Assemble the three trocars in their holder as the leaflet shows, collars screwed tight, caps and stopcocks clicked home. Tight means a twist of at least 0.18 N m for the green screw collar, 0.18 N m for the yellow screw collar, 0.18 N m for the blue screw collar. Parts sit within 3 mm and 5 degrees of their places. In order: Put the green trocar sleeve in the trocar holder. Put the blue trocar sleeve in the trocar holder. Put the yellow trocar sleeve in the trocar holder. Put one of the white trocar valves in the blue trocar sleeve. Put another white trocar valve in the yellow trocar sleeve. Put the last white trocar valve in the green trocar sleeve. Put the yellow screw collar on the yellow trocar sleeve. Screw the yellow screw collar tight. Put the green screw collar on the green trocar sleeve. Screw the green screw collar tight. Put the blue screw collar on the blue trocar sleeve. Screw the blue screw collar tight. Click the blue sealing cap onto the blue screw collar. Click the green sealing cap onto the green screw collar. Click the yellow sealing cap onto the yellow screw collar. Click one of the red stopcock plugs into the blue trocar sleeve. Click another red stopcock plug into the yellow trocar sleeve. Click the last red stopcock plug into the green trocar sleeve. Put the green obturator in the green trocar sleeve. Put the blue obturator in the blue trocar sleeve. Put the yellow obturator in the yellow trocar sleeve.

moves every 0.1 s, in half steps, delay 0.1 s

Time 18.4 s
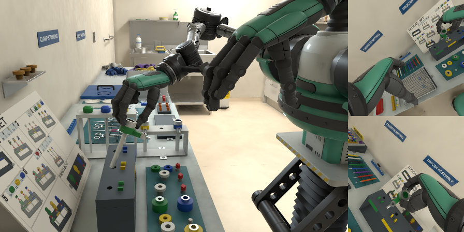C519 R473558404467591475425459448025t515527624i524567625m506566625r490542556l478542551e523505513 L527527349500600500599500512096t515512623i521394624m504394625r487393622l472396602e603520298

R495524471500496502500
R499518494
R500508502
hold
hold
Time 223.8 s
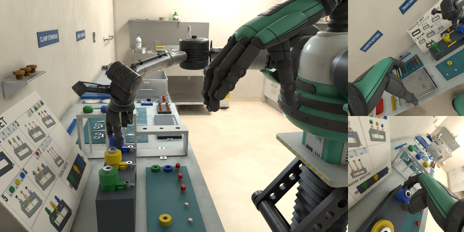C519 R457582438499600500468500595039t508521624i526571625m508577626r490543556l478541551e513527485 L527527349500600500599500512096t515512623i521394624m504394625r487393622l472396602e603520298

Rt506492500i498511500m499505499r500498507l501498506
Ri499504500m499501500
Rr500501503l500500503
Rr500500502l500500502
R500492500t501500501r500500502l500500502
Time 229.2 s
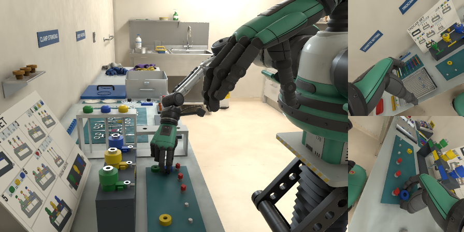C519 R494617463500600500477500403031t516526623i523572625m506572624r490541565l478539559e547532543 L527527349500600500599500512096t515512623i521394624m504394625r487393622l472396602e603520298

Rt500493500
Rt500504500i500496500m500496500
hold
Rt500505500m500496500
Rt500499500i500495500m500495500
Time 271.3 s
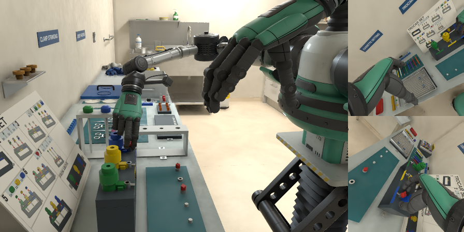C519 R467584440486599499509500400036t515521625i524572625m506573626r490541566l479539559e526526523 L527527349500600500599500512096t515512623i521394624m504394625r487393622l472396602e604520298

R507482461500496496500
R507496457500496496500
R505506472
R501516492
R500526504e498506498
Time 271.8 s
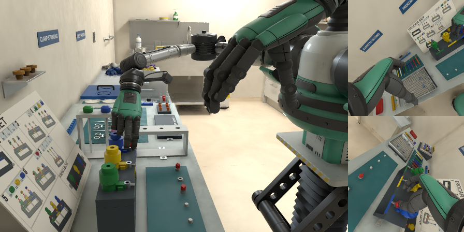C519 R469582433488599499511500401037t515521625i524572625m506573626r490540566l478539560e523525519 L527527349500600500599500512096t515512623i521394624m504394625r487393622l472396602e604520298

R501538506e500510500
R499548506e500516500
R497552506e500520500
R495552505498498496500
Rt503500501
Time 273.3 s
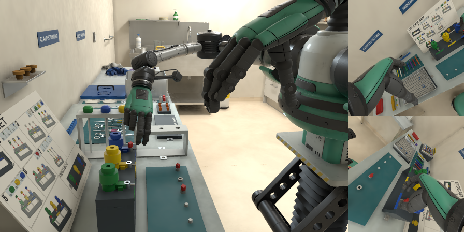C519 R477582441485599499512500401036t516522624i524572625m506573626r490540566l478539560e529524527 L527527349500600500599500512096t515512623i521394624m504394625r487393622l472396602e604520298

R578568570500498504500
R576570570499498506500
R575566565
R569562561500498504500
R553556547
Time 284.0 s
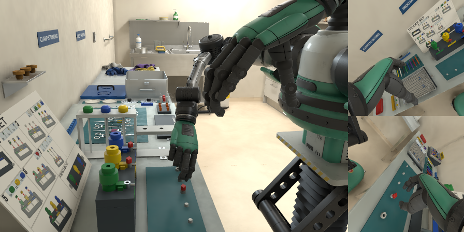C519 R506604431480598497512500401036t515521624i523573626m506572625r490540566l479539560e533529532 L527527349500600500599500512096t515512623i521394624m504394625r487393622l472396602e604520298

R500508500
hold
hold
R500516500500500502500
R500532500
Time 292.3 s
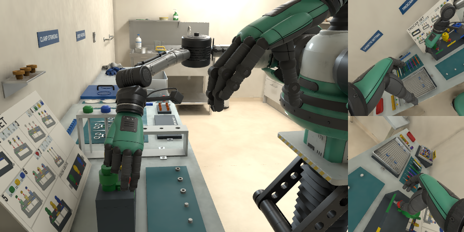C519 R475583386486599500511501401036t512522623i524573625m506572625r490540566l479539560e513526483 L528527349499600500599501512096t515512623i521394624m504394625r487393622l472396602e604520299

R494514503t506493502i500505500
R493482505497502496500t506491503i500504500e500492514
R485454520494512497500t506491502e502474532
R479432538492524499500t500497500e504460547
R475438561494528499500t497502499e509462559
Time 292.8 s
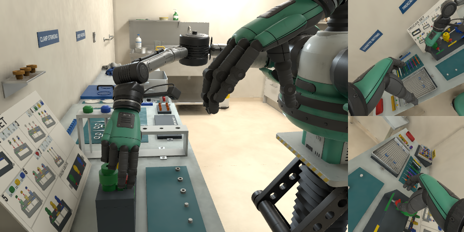C519 R473579387488599500508501400048t518514626i524577625m506577625r490540566l479539560e513523485 L526527349500600500599500512096t515512623i521394624m504394625r487393622l472396602e604520298

R469452577496530498500
R463468576498538498500
R461478570498548498500
R461482570497556496500
R461482576497558496500e522464549
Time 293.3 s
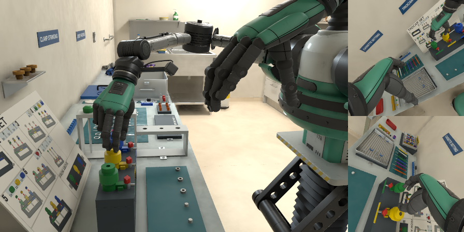C519 R465568405489599500477498403046t515516625i524577625m506577625r490540566l479539560e516515501 L527527349500600500599500512096t515512623i521394624m504394625r487393622l472396602e604520299

R458482584496558498500
R455484591498556498500
R452486599496556498500
R447488602496556498500e524484539
R445490606498556496500e522484533
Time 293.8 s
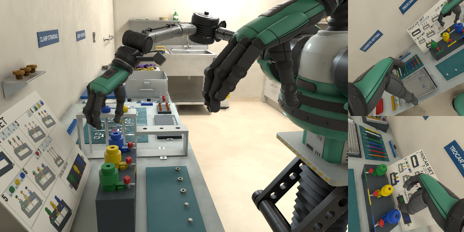C519 R454564427492600501433496426046t515516625i524577625m506577625r490540566l479539560e522509513 L527527349500600500599500512096t515512623i521394624m504394625r487393622l472396602e604520298

R445488608498556496500e519486526
R447490604498556498500
R450492601498558498500
R455494593498558498500
R455494587498556498500
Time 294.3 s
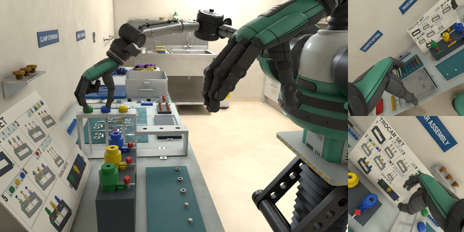C519 R441561453496600501405497468046t515516625i524577625m506577625r490540566l479539560e527506520 L527527349500600500599500512096t515512623i521394624m504394625r487393622l472396602e604520298

R458496580498556498500e497492492
R463498572496554498500
R465500570498546498500
R465502570498534498500
R463508572500518500500
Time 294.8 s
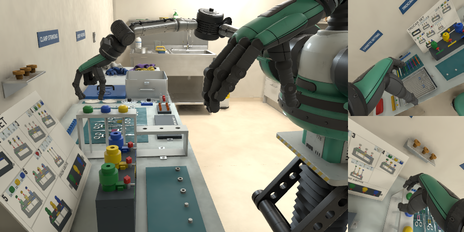C519 R431561474499600499401499515046t515516625i524577625m506577625r490540566l479539560e526506519 L527527349500600500599500512096t515512623i521394624m504394625r487393622l472396602e604520298

R465516570
R476524549
R487528523e496506498
R497518506e498498498
Re498502500
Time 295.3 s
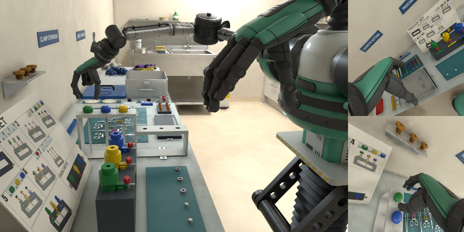C519 R424565488499600499403500523046t515516625i524577625m506577625r490540566l479539560e525509519 L527527349500600500599500512096t515512623i521394624m504394625r487393622l472396602e604520298

R500498498500500500500
hold
hold
R500520500
R500540500
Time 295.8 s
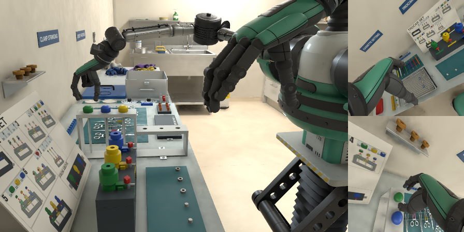C519 R424566488499600499403499523046t515516625i524577625m506577625r490540566l479539560e525510519 L527527349500600500599500512096t515512623i521394624m504394625r487393622l472396602e604520298

R500550500
R498544502
R500528502
R500510500
hold
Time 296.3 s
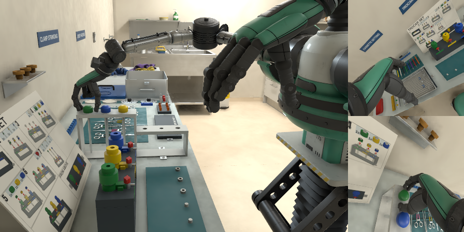C519 R423576488499600499403500523046t515516625i524577625m506577625r490540566l479539560e524514519 L527527349500600500599500512096t515512623i521394624m504394625r487393622l472396602e604520298

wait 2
Rt500503500i500497500m500497500
Rt500505500i500495500m500495500
Rt500505500i500495500m500495500
Rt500505500i500495500m500495500
Rt500505500i500495500m500495500
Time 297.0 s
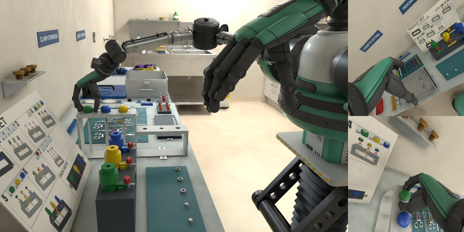C519 R423576488499600499403499523038t515520625i524573625m506573625r490540566l479539560e524514519 L527527349500600500599500512096t515512623i521394624m504394625r487393622l472396602e604520298

Rt500505500i500495500m500495500
Rt500505500i500495500m500495500
Rt500501500i500495500m500498500
Rt500505498i500498499m500498499
Rt500512497i499496499m500496498r500501498l500501498
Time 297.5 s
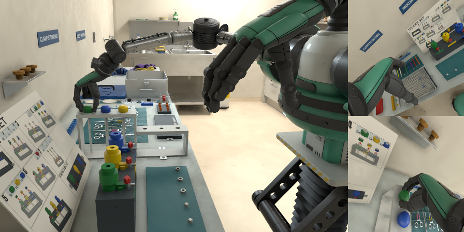C519 R423576488499600499403499523029t515524625i524567626m506567626r490540566l479539560e524514519 L527527349500600500599500512096t515512623i521394624m504394625r487393622l472396602e604520298

Rt501516496i499495498m500494497r500500497l501500497
Rt501512498i499495499m500495499l501500497
Rr500500497l501500497
Rr500500497
R500494500m499494498l500500498
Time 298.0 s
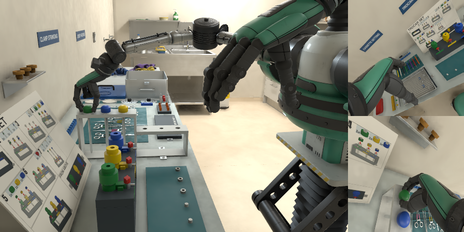C519 R423576488499600499403499523027t515526624i524567625m507568626r490540563l479539556e524514519 L527527349500600500599500512096t515512623i521394624m504394625r487393622l472396602e604520298

R500472500i499494498r500500497l500500498e504480498
R500442500e504472498
R500414500t501512497r500501497l500501498
R502404500m500494498l500501498
R500398500r500501498
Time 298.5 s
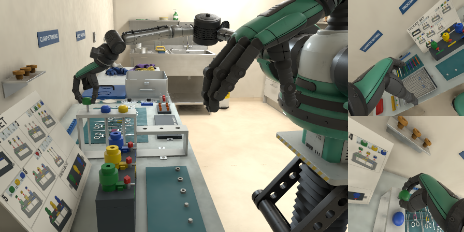C519 R423566488499600499403499523027t515525625i523567625m506567625r490540559l479540553e525509519 L527527349500600500599500512096t515512623i521394624m504394625r487393622l472396602e604519298

R500398500r500501498l500501499
R500400500t501514496i499493498m500493497l500501499e504462484
R502402500t501515496i499492498m500492497r499501499
R502410500r499502499
R502422496
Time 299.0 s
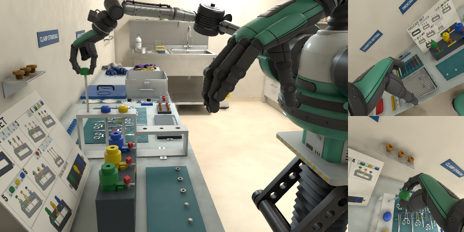C519 R423541488499600499403499523027t515526624i523567625m506567625r490542556l478541551e526501516 L527527349500600500599500512096t515512623i521394624m504394625r487393622l472396602e604520298

R509450475
R520474448502498500500
R534488419502494500500e503480490
R542492398500492500500e504478486
R548494387500488500500e500480482
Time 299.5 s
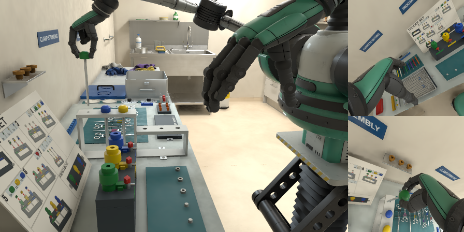C519 R427529479499600500402499521026t515526624i523567625m506567625r490543556l478541551e526496513 L527527349500600500599500512096t515512623i521394624m504394625r487393622l472396602e604520298

R548496385500484500500e497484477
R548494385500484500500e495484471
R548498387498486498500e494484465
R548498385498488498500
R548496385498488500500
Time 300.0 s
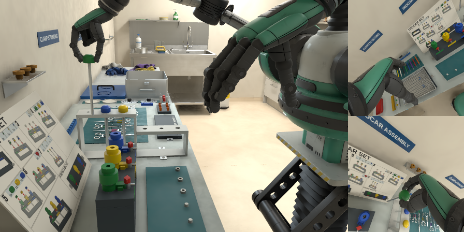C519 R439528450499600500400499509026t515526624i523567625m506567625r490543556l478541551e526491506 L527527349500600500599500512096t515512623i521394624m504394625r487393622l472396602e604520298

R548498385500488500500
R548498387500486500500e492486445
R548500387498486500500e493486439
R548500387498484500500e495488437
R548502387498484500500e496492431
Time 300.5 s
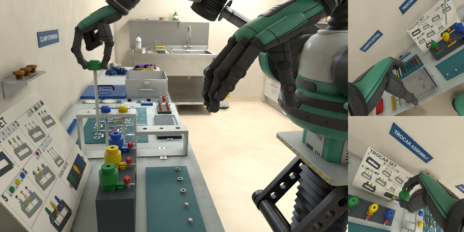C519 R451527421499600499400499498026t515526624i523567625m506567625r490543556l478541551e524488493 L527527349500600500599500512096t515512623i521394624m504394625r487393622l472396602e604520298

R548500387500486500500
R542502398500492500500
R536508416500496500500
R522518450
R509524479
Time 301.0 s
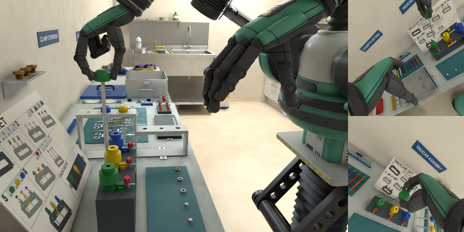C519 R462528394500600499401499488026t515526624i523567625m506567625r490543556l478541551e523487475 L527527349500600500599500512096t515512623i521394624m504394625r487393622l472396602e604520298

R500518498
hold
hold
hold
R500508498
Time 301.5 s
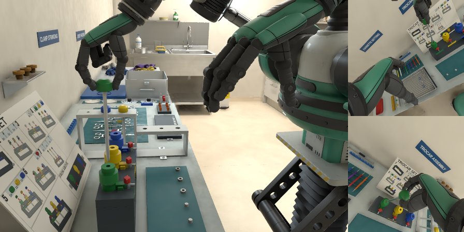C519 R463532391499600499401499488026t515526624i523567625m506567625r490543556l478541551e523489473 L527527349500600500599500512096t515512623i521394624m504394625r487393622l472396602e604520298

R500516498502498502500
R500524500
R500522502
R500514500
hold
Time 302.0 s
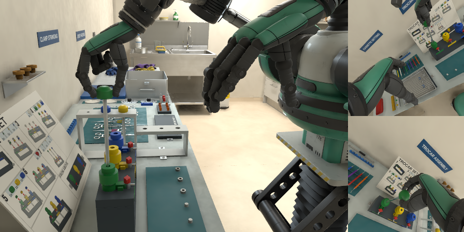C519 R463536391499600500401498487026t515526624i523567625m506567625r490543556l478541551e522490474 L527527349500600500599500512096t515512623i521394624m504394625r487393622l472396602e604520298

hold
hold
R500520502500502500500e500500500
R500542502e496508502
R500562502e492516503
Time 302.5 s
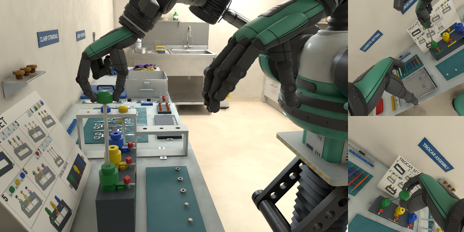C519 R463540391499600500401499488026t515526624i523567625m506567625r490543556l478541551e522490474 L527527349500600500599500512096t515512623i521394624m504394625r487393622l472396602e604520298

R500570502e490520503
R500576502
R500576500
R500576500
R502576500
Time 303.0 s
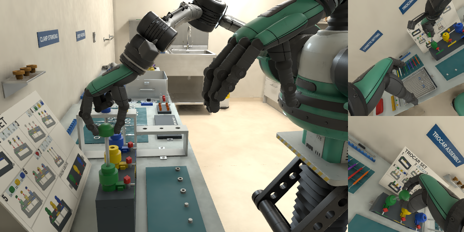C519 R463558391499600500401499488026t515526624i523567625m506567625r490543556l478541551e519496474 L527527349500600500599500512096t515512623i521394624m504394625r487393622l472396602e604520298

R500570500e493524495
R500560500e493522491
R500546500e495518493
R502532500e497512496
R502516500
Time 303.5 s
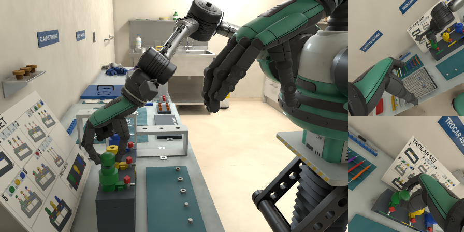C519 R463573391499600500401499488026t515526624i523567625m506567625r490543556l478541551e517502472 L527527349500600500599500512096t515512623i521394624m504394625r487393622l472396602e604520298

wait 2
R500500500t500508498i499496499m500496498
Rt500499500i500499500m500499500
Ri500501500m500501500
Rt500499500i500502500m500502500
Rt500499500i500503500m500503500
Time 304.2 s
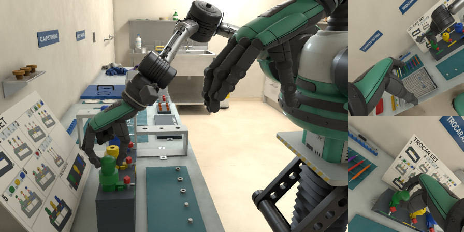C519 R463575391499600500401499488030t515524624i524568625m506568625r490543556l478541551e517503472 L527527349500600500599500512096t515512623i521394624m504394625r487393622l472396602e604520298

Rt500497500i500503500m500503500
Rt500492500i500508500m500508500r500499504l500500502
Rt500493500l500499503
Rr500498507l501498506
Rr500500504
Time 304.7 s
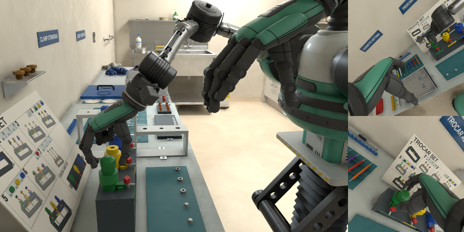C519 R463575391499600500401499488045t515517624i524576625m506576625r490542559l478541553e517503472 L527527349500600500599500512096t515512623i521394624m504394625r487393622l472396602e604520298

Rr500501503l500500503
Rr500500502l500500502
R500486500
R500460500l501499502
R496450516r500499501
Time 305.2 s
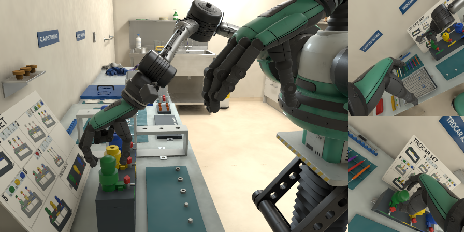C519 R463573391499600500401499488047t515516624i524577625m506577625r490541564l478539558e517503472 L527527349500600500599500512096t515512623i521394624m504394625r487393622l472396602e604520298

R489462543
R481480578500496500500r500499501e503482573
R473486608500490500500r500500501e507484595
R469488623500486500500r500500501e513492612
R468492629500484498500e518504615
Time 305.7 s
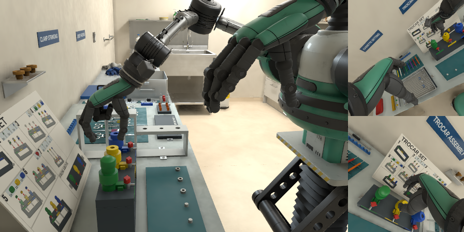C519 R459566408498600500401498484047t515516624i524577625m506577625r490540565l479539559e518498486 L527527349500600500599500512096t515512623i521394624m504394625r487393622l472396602e604520298

R466494629500484498500e527508612
R467494627500486498500e530516602
R469494625500486500500e535518595
R469494627500486500500e538522587
R466494629500486500500e539522577
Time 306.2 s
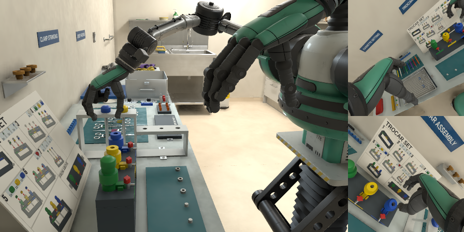C519 R451564440499600499404498471047t515516624i524577625m506577625r490540566l479539559e524501513 L527527349500600500599500512096t515512623i521394624m504394625r487393622l472396602e604520298

R466494629500486498500e538526567
R469496627500484498500e537528559
R467498627500482500500e532534550
R467498623500484500500e524530537
R470502617502490500500e519522526
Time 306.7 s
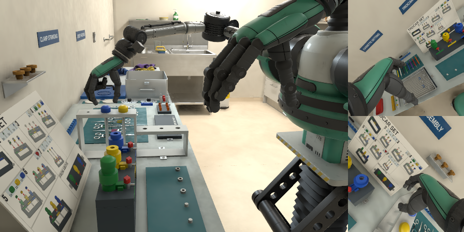C519 R442563473499600498409499458047t515516624i524577625m506577625r490540566l479539559e534508530 L527527349500600500599500512096t515512623i521394624m504394625r487393622l472396602e604520298

R477508592502494500500
R487516557
R495518524
R497510508
hold
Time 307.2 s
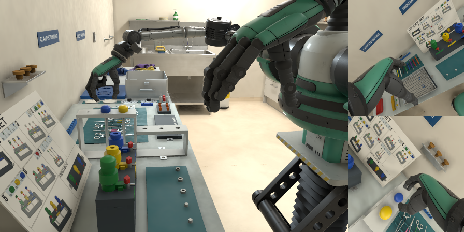C519 R438566490499600499411499455047t515516624i524577625m506577625r490540566l479539559e537512534 L527527349500600500599500512096t515512623i521394624m504394625r487393622l472396602e604520298

hold
hold
R502520500
R502540500
R502550500
R500542500
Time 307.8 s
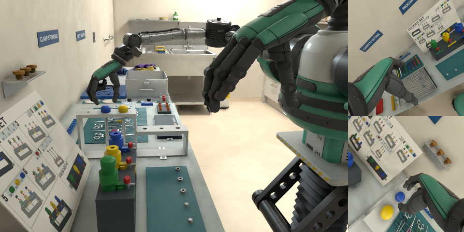C519 R439570490499600499411499455047t515516624i524577625m506577625r490540566l479539559e537514534 L527527349500600500599500512096t515512623i521394624m504394625r487393622l472396602e604520298

R500526500
hold
hold
Rt500503500i500498500m501498500
R500500500t500505500i500496500m501495500
